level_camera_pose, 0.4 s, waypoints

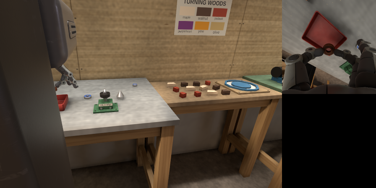R -393 254 670, 0 100 0, 65 0 76, 29, tips 0 -28 159, 30 95 176, 0 25 161, -30 94 176. Camera 1169, 1 38 92, 100 -2 0
R402563418500600500565500576029t500500500i500500500m500500500r500500500

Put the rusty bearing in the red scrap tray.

R395569418500600500563501578015t500523486m500464477
